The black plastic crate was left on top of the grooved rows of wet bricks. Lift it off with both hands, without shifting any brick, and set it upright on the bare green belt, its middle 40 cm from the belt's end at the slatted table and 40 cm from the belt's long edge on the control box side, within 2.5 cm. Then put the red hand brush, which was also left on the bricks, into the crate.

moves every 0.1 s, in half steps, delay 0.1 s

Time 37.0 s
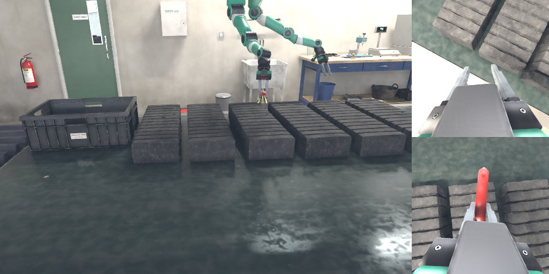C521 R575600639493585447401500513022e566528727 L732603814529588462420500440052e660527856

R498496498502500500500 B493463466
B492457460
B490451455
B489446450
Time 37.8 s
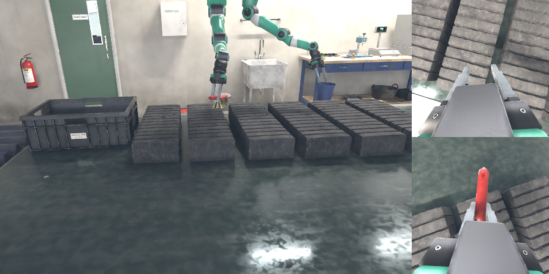C521 R503600617481585450407500536022e515528705 L696603751519588456408500460052e637527809

B483427431
B483425429
B483423428
B483423428
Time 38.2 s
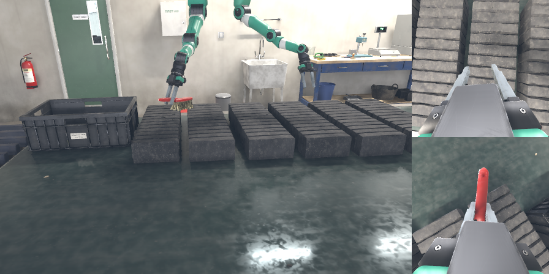C521 R443600613472585455415500553022e471528697 L658603707511588453402500478052e611527775

B482423428
B482425430
R500500502 B483426431
B484429434
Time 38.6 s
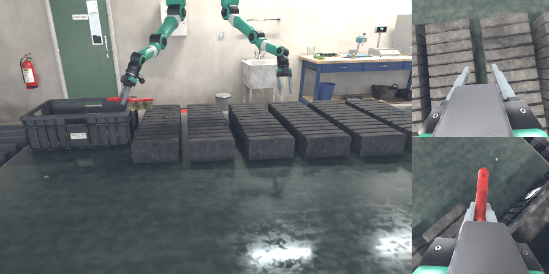C521 R387600619465585461426500567022e424528697 L616603674502588452400500496052e577527747

B486432436
B486436440
B488441445
B489446450
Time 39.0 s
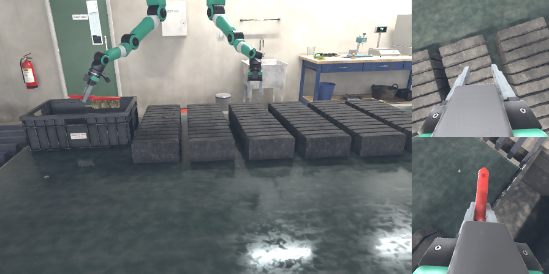C521 R325600638457585469441500581022e383528706 L560603646492588452401500516052e542527727

B490452455
B491458460
B493464467
B495471473
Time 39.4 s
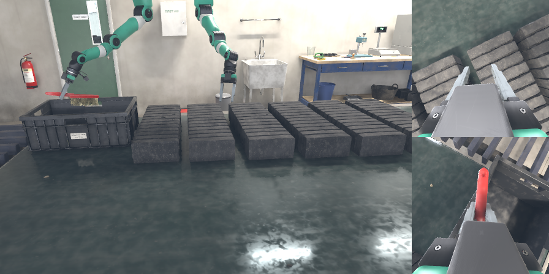C521 R288600657453585474452500588022e355528716 L522604634486588454404500529052e515527717

B497479480
B498487487
B499494494
hold
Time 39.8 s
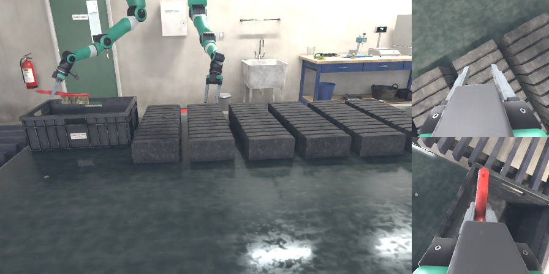C521 R272600667452585477457500590022e342528722 L504604630484588455406500534052e502527713

hold
hold
hold
hold
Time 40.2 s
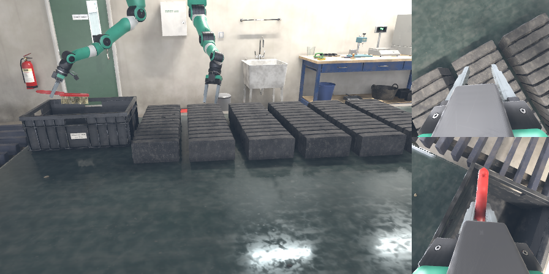C521 R272600668452585478458500591022e341528723 L504603630483588455406500535052e501527713

R500502500e500504500 L500504500e500504500
R500514500e502518500 L500516500e500516500
R500530500e500534500 L500532500e500532500
R500544500e500544500 L500544500e500544500
R500542500e500542500 L500542500e500542500
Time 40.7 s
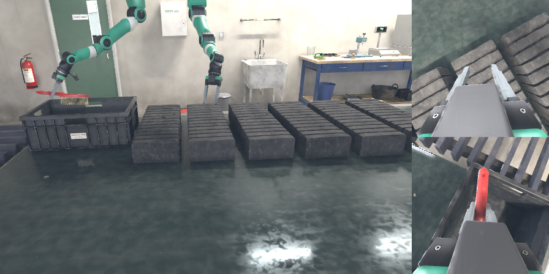C521 R272602668452585478458500591022e342530723 L504606630483588455406500535052e501529713

R500528500e500526498 L500528498e500528500
Re500510498 Le500514500
hold
hold
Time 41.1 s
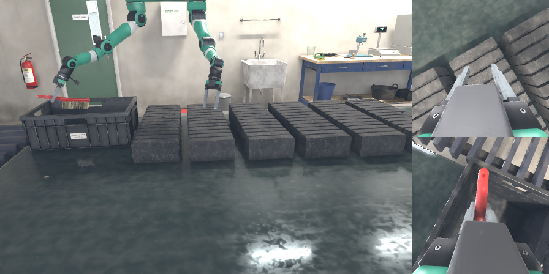C521 R272607668452585478458500591022e341536723 L504611630483588455406500535052e501534713

hold
R517522513502500498500
R531546527502500496500
R552576544504500494500
R560592551504500492500
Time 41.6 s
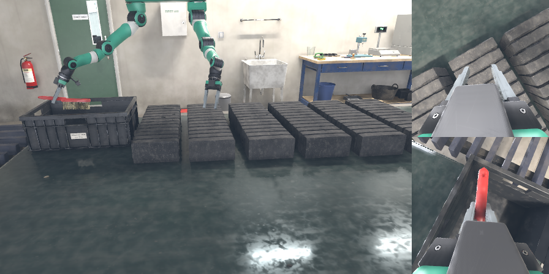C521 R273610669452585478458500591022e343539724 L504611630483587455406500535052e501534713

R569598559504500492500
R573598563504500492500
R577594569504500492500
R579590573504500492500
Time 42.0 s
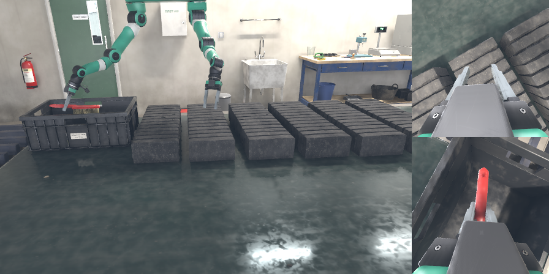C521 R284625678455587479458500591022e351552732 L504611630483588455406500535052e501534713

R581584574504500492500
R583580576504500492500
R586576578504500490500
R586574578506500490500
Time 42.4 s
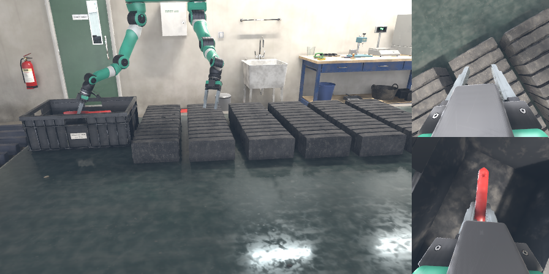C521 R296639689459589481458500591022e361562742 L504611630483588455406500535052e501534713

R579582575
R567592563504500494500
R544594542
R525584523
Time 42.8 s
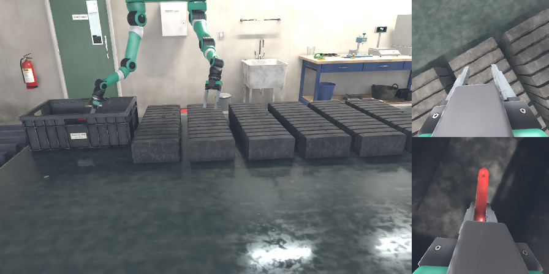C521 R309652701462591483458500591022e369568751 L504611630483588455406500535052e501534713

R510560508
R504538502
hold
R500508500
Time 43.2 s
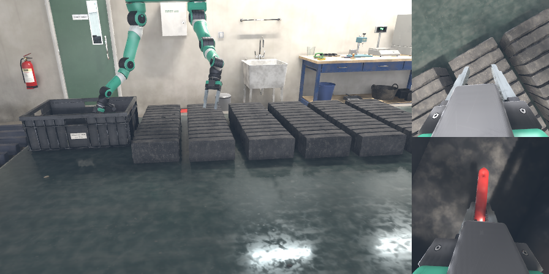C521 R312664704462591483458500591022e366566747 L504611630483587455406500535052e501534713

hold
hold
hold
hold
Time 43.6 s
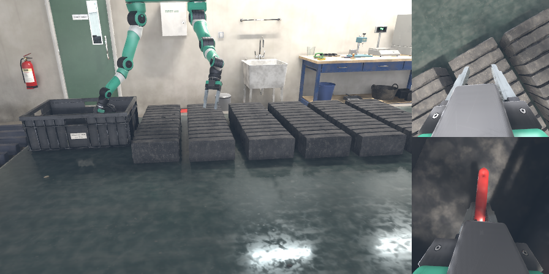C521 R312665704463591483458500591022e365565746 L504611630483588455406500535052e501534713

R500500500500500500540
R500500500500500500540
R500500500500500500540
R500500500500500500540
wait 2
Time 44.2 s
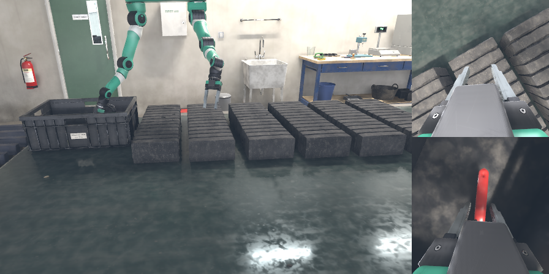C521 R312665704463591483458500591046e365565746 L504611630483588455406500535052e501534713

hold
hold
R500488500
R500464500
R492436492
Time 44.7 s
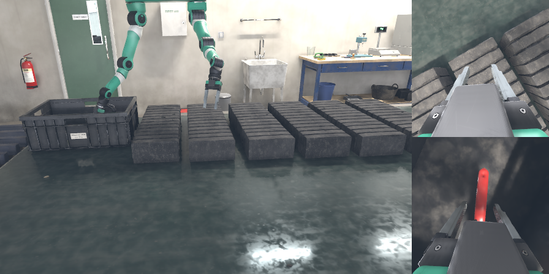C521 R312665704463591483458500591064e365565746 L504611630483588455406500535052e501534713

R479412479
R456404460498500502500
R437408441496500506500
R423416429496500508500
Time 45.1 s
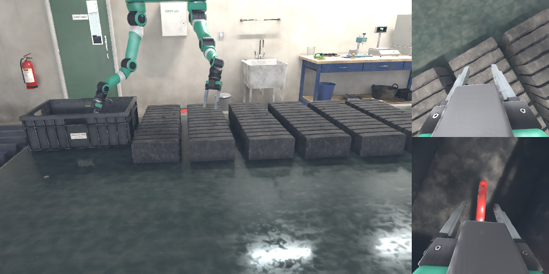C521 R310653701463591483458500591064e369568751 L504611630483588455406500535052e501534713

R417422424496500508500
R416422422496500508500
R417420424
R421416425496500506500
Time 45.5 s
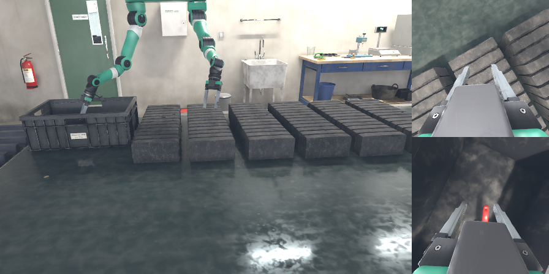C521 R299642691460590481458500591064e361563743 L504611630483587455406500535052e501534713

R423410429496500506500
R425406433496500508500
R427402437498500508500
R433404441498500508500
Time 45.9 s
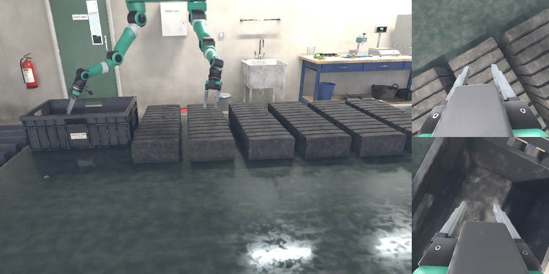C521 R285626679456587479458500591064e351553733 L504611630483587455406500535052e501534713

R444412450498500506500
R460432464498500504500
R477460479
hold
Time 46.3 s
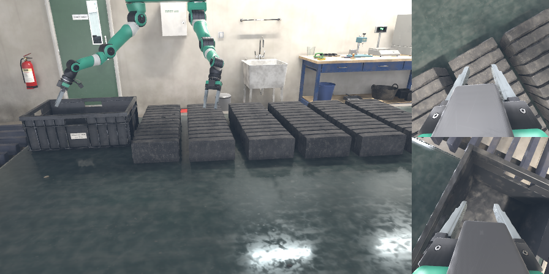C521 R275612670453585478458500591064e344541725 L504611630483587455406500535052e501534713

R498496498
hold
hold
hold
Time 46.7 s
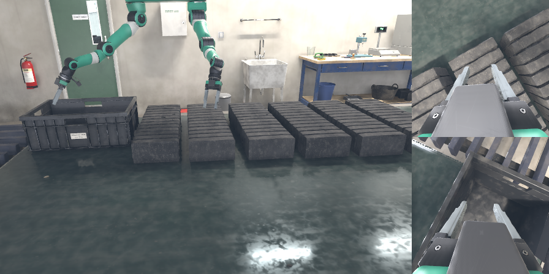C521 R274610669453585478458500591064e343539724 L504611630483588455406500535052e501534713

hold
hold
hold
hold
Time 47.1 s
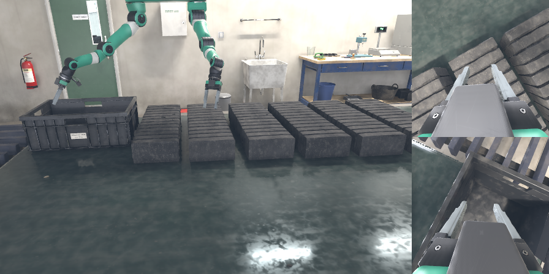C521 R274610669453585478458500591064e343539724 L504611630483588455406500535052e501534713

hold
hold
hold
hold
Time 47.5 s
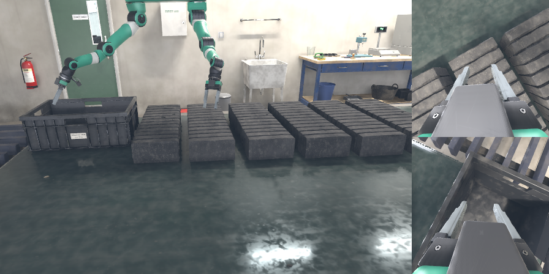C521 R274610669453585478458500591064e343539724 L504611630483588455406500535052e501534713

done
